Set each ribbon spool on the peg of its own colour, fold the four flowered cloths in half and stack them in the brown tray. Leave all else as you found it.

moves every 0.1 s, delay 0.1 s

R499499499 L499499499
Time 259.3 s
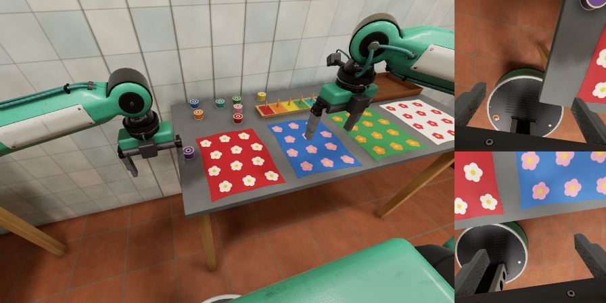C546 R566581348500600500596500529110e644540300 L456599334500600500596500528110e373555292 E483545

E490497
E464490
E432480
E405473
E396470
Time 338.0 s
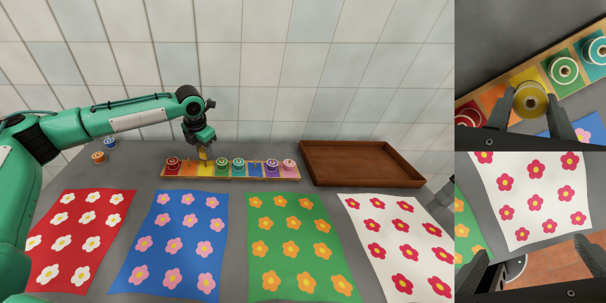C540 R613581302500600500598500480110e660542222 L481611383512598515575501434040e390562334 E511539

L499505499
L500507499
L500507499
L499507499
L499508499
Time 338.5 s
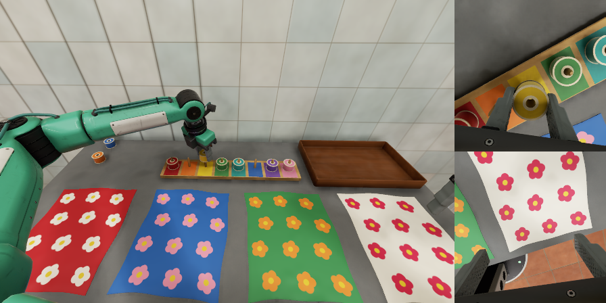C540 R613581302500600500598500480110e660542222 L481614383511598515575501434040e390564334 E511539

L499509499
L499510499
L499510499
L499510499
L499509500
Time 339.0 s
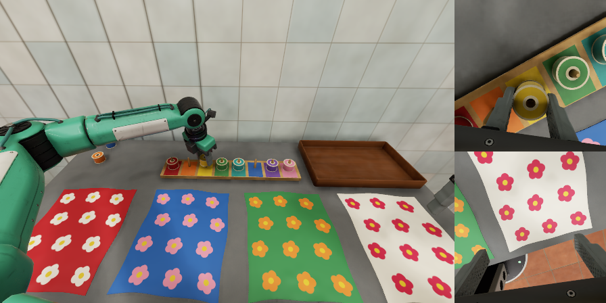C540 R613581302500600500598500480110e660542222 L481620383511598515575501434040e390567334 E511539

L500508500
L500507499
L499505499
L499502499
hold
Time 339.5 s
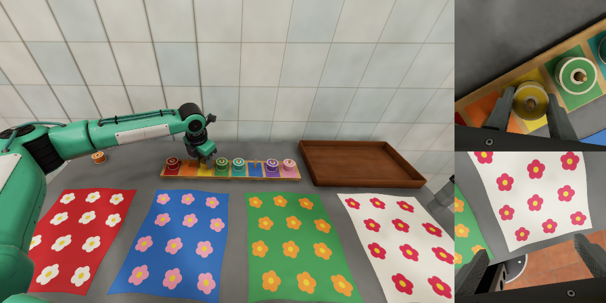C540 R613581302500600500598500480110e660542222 L481624383512598515575501434040e390568334 E511539

hold
L499499499500500500510
hold
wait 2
L500496499
L500491499
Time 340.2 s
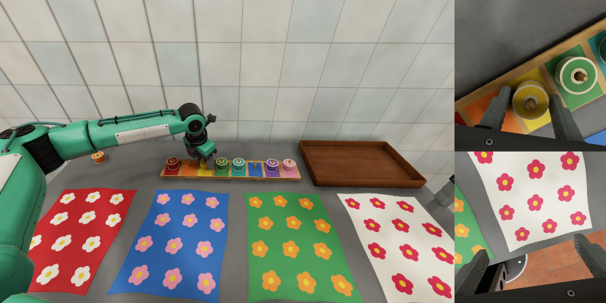C540 R613581302500600500598500480110e660542222 L481623383511598515575501434050e390568334 E511539

L499484499
L499477499
L500473500
L500474500e501487501
L499481500
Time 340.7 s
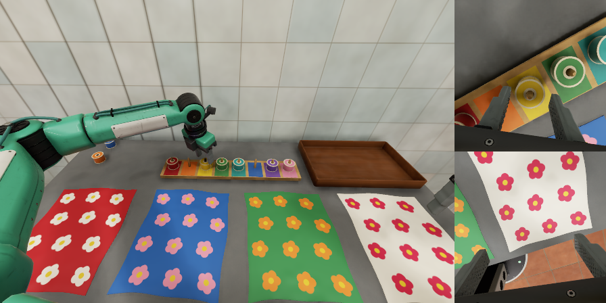C540 R613581302500600500598500480110e660541222 L481613383512598515575501434050e390563334 E511539

L499490499
hold
hold
L489497501500498500516
L477494502500495499500
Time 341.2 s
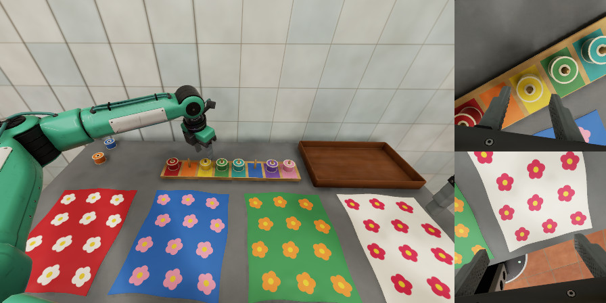C540 R613582302500600500598500480110e660542222 L480611383511598514575501434050e389563334 E511539

L462492503501493499500
L452492504501491500500
L447495505500490500500e470497479
L447498506500490500500e472497477
L448499505500491500500e473499477
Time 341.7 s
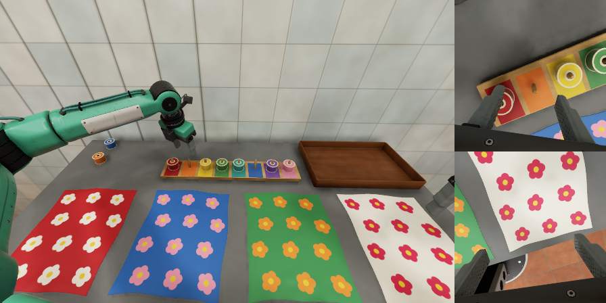C540 R613582302500600500598500480110e660542222 L458608386510598517585501447066e374562323 E511539

L448499505500491500500
L448500505500491500500
L447500505500491500500
L447500505500491500500
L448500505500491500500
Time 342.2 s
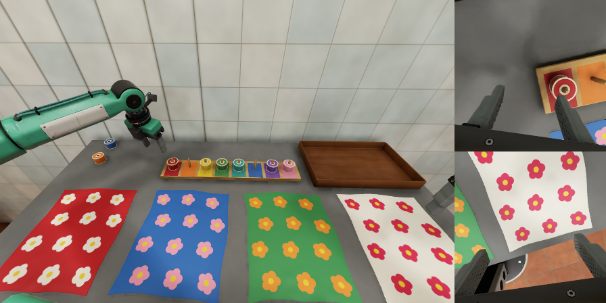C540 R613582302500600500598500480110e660542222 L431608390508598518592500461066e362563310 E511539

L448500505500491501500e485499481
L448500505501491501500e487498482
L449500505501491500500e488498483
L447500504500490500500
L448500504500490500500
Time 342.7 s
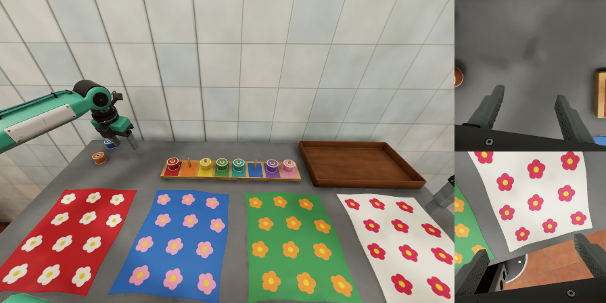C540 R613582302500600500598500480110e660542222 L400608393504598520598500479066e354562300 E511539

L449502504500490500500
L450508505500491501500
L453514504501491501500
L462516503501492500500
L474513501500494500500
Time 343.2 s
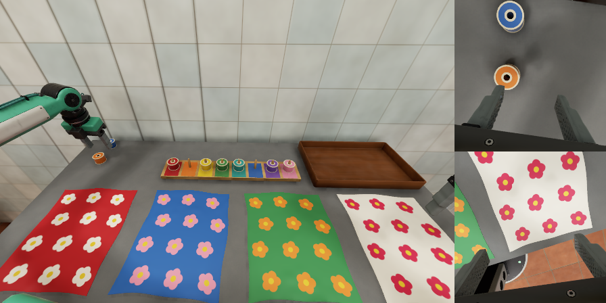C540 R613582302500600500598500480110e660542222 L377613396501598520600500495066e351564294 E511539

L487507500
hold
hold
L500498499
L500499500
L500503500
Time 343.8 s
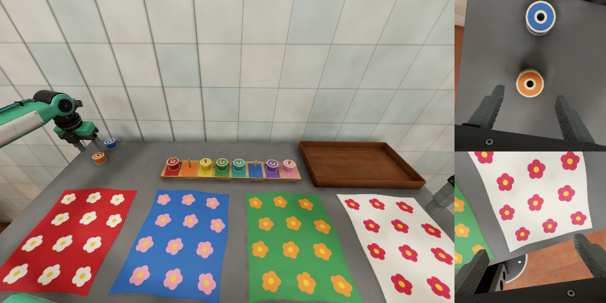C540 R613582302500600500598500480110e660542222 L372616397501598520600500498066e351564294 E511539

L501508501
L500514501
L500518502
L501519503
L501518503e503501506
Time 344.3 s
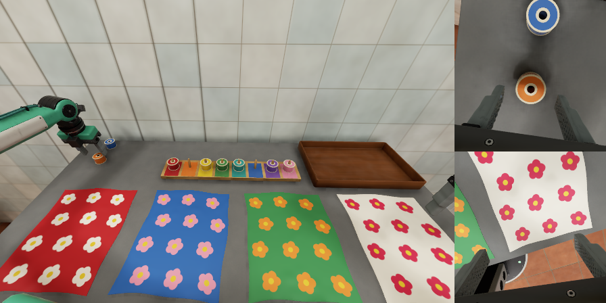C540 R613582302500600500598500480110e660542222 L372624398501598520600500498066e352566295 E511539

L500515502
L500510501
L500505500
hold
L500499499
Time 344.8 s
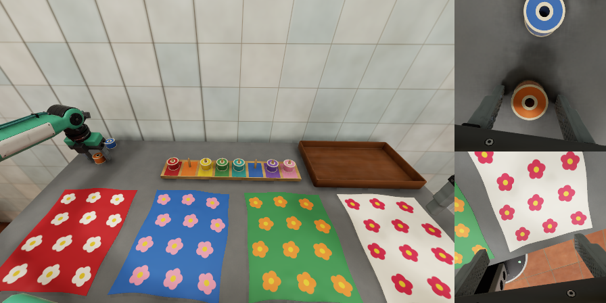C540 R613582302500600500598500480110e660542222 L372629399501598520600500498066e353566297 E511539

L501499499500500501496
hold
L500498499500500500496
hold
L500499499500500500496
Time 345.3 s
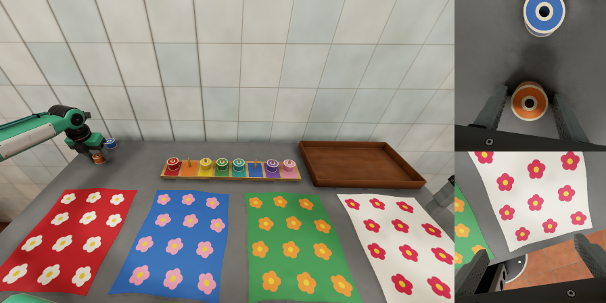C540 R613582302500600500598500480110e660542222 L372629399500598520600500498058e353566297 E511539

hold
L501499499501500500496
hold
L500499499500500500496
hold
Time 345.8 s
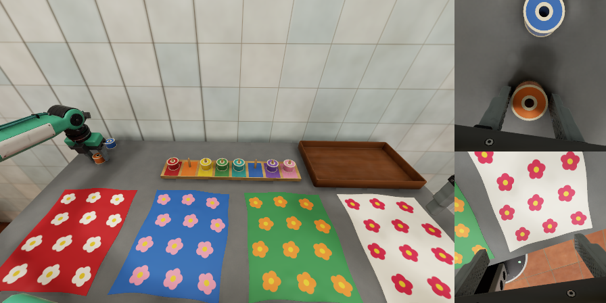C540 R613582302500600500598500480110e660542222 L372629399500598521600500498045e353566297 E511539

L500499499500500500496
hold
L500498499500500500496
hold
L500499499500500500496
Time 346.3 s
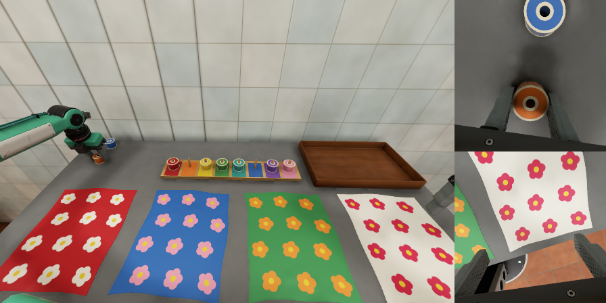C540 R613582302500600500598500480110e660542222 L372629399500598520600500498041e353566297 E511539

L500499499500500500505
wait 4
L501499499
L501498499
L501498499
hold
hold
L500488498
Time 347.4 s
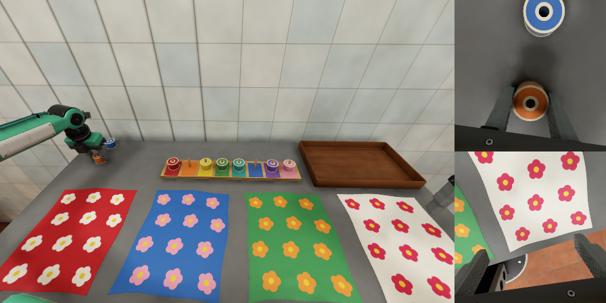C540 R613582302500600500598500480110e660542222 L372629399500598520600500498041e353566297 E511539

L501476496
L504463495500502500500
L510457495500504500500
L525462497500508500500
L540472498500513500500
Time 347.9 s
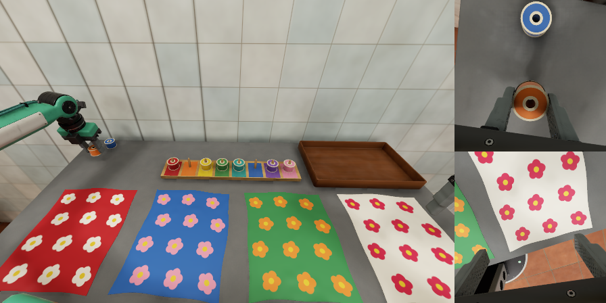C540 R613582302500600500598500480110e660542223 L377612397501598520600500492041e352563296 E511539

L549485497500514500500e506496513
L551493496500513500500e508496514
L552498494500512500500
L552499493500512500500
L551499492500511500500
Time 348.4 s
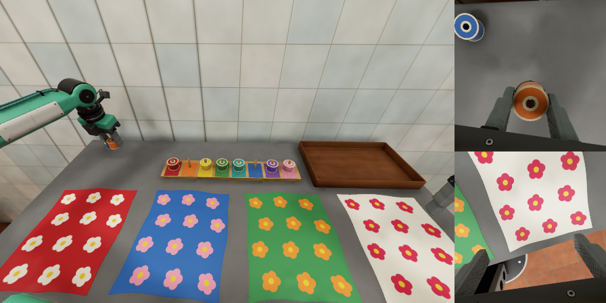C540 R613582302500600500598500480110e660542222 L401608395505598520595501470041e356562302 E511539

L552499491500510500500
L553499491500509500500e514499520
L552499491500509500500e515497521
L551499490500509500500
L552500490500509500500
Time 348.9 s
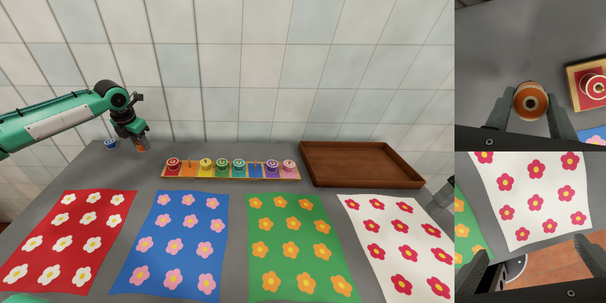C540 R613582302500600500598500480110e660542222 L428608391507598519589502454041e363562312 E511539

L551499490500509499500
L552499490499509499500
L551501491500509500500e525498525
L549503491500510500500
L539505493500508500500
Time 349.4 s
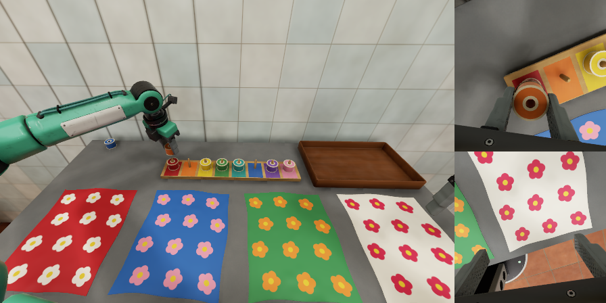C540 R613582302500600500598500480110e660542222 L456609386510598517580502440041e375562324 E511539

L528507495500506500500
L514505497
hold
hold
hold
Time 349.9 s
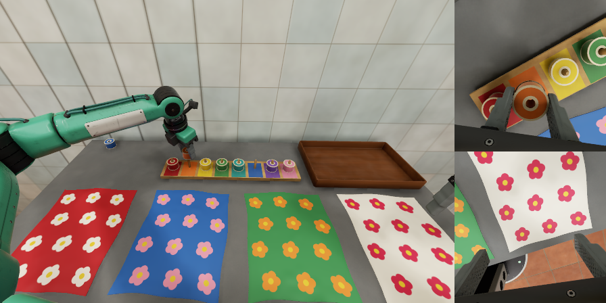C540 R613582302500600500598500480110e660542222 L466611384511598516575502434041e380563327 E511539

hold
hold
L498499499
hold
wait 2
L500501500
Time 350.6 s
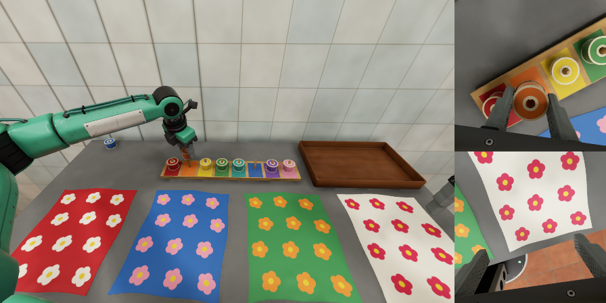C540 R613582302500600500598500480110e660542222 L466611384511598516575502434041e379563327 E511539

L499502500
L499503500
L499504499
L500506499
L500507499
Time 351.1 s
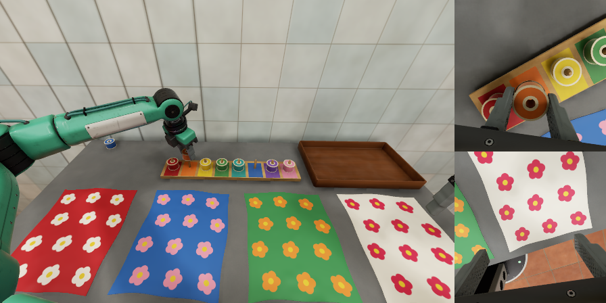C540 R613582302500600500598500480110e660542222 L466613384511598516575502434041e379564327 E511539

L500508499
L499509499
L499510499
L499511499
L500510499
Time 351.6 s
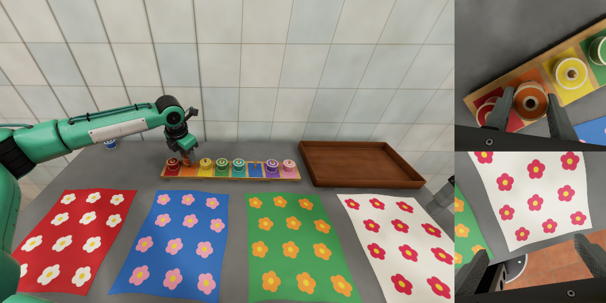C540 R613582302500600500598500480110e660542222 L466619384511598516575502434041e379567327 E511539

L500510499
L499509499
L499509499
L500506499
L500504499
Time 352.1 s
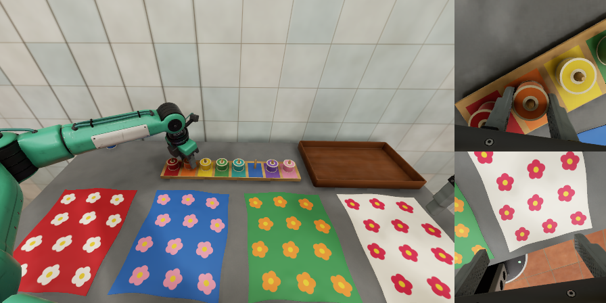C540 R613582302500600500598500480110e660542222 L466624384511598516575502434041e379569327 E511539

hold
hold
hold
L499499499500500500510
L499499499500500500508
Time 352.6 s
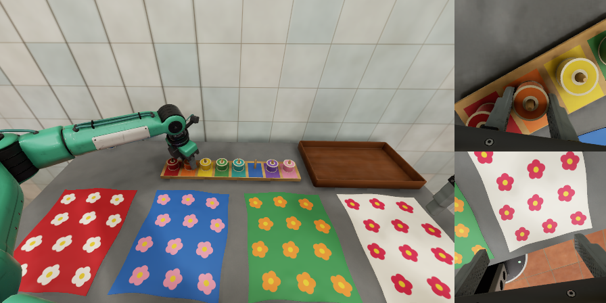C540 R613582302500600500598500480110e660542222 L466625384511598516575502434051e379569327 E511539

hold
hold
L500496500
L500491500e502494502
L500484499e499491500
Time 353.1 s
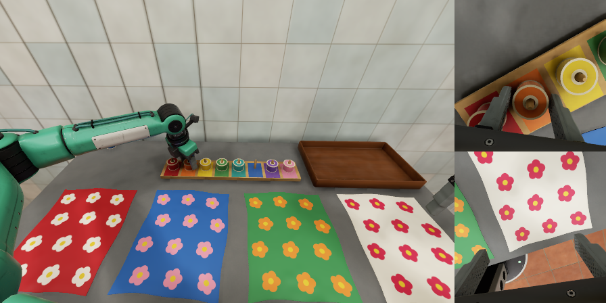C540 R613582302500600500598500480110e660542222 L466623384511598516575502434049e380568327 E511539

L499477499
L499474499
L500475500
L500480500
hold
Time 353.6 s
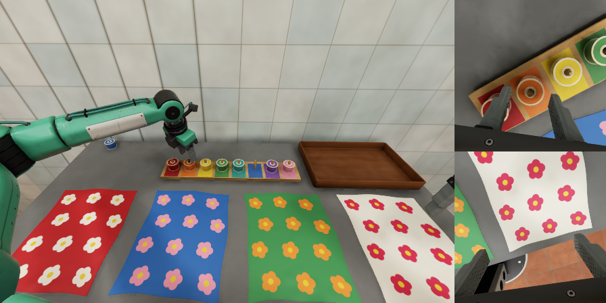C540 R613583302500600500598500480110e660542222 L466612384511598516575502434049e380564327 E511539

hold
hold
L489496503500498499517
L478493507500495499500
L464492512500491500500
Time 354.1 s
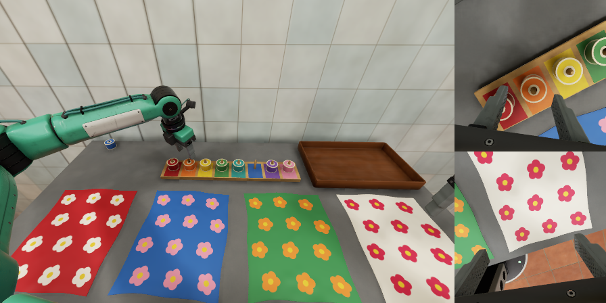C540 R613583302500600500598500480110e660542222 L461610386511598516577501437066e377564325 E511539

L456493516500489500500e483495487
L450495518500488500500
L449498518500488500500
L450499518501488500500
L450500518501488500500
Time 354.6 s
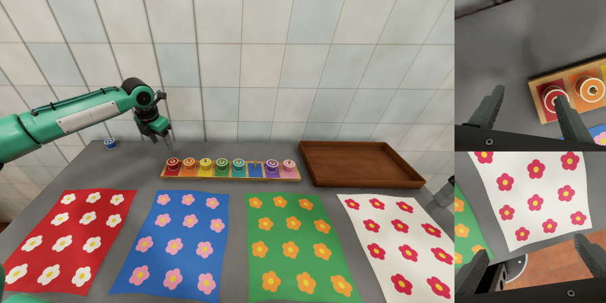C540 R613582302500600500598500480110e660542222 L436608396508598518589501454066e368562317 E511539

L449500518500487500500
L450500518500487500500e492498492
L450500518500488500500e494497494
L450500517501488500500e496499495
L451501517501488500500e497501497
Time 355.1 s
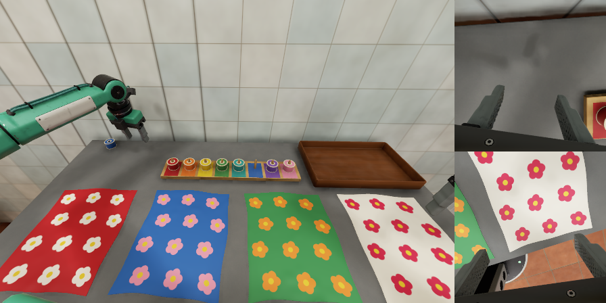C540 R613582302500600500598500480110e660542222 L410608406505598519597500476066e364562313 E511539

L450500518500488500500
L449501518500488500500
L451502517500488501500
L452508516501488501500
L456513515501489500500e507502509
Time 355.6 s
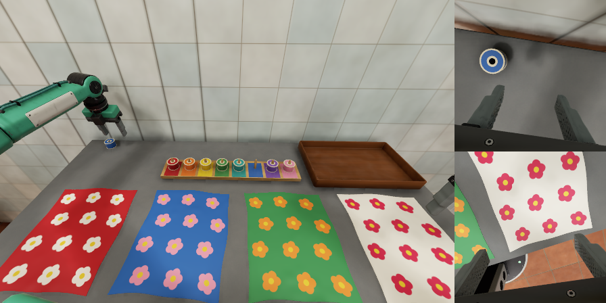C540 R613582302500600500598500480110e660542222 L383610416501598520600500498066e365563313 E511539

L464515512501491500500
L475512509500493501500
L487508504
L497502501
L500499499501500500500
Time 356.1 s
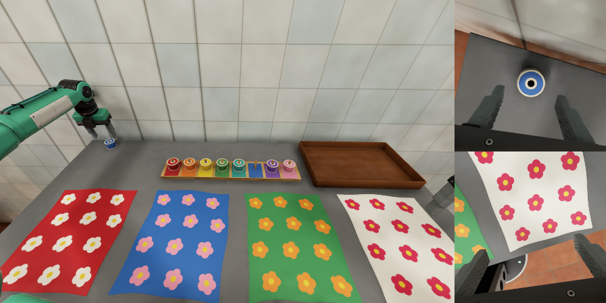C540 R613582302500600500598500480110e660542222 L371616420498598520600500508066e367564316 E511539

hold
hold
L501503500
L501508501
L501513503
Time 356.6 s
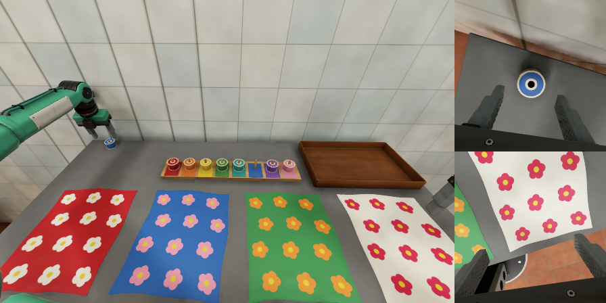C540 R613582302500600500598500480110e660542222 L372619421499598520600500508066e367565316 E511539

L501516504
L500519503
L500519503
L500515502
L500510501
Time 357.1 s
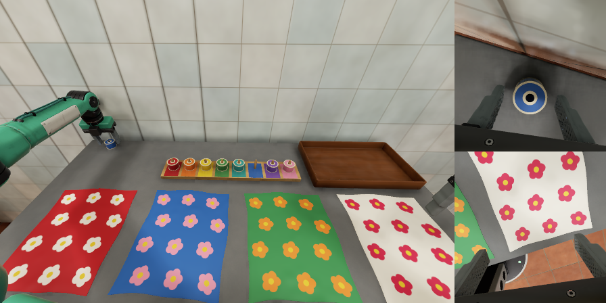C540 R613582302500600500598500480110e660542222 L372628423499598520600500508066e370569318 E511539

L500504500
hold
hold
L500499499500500500496
hold
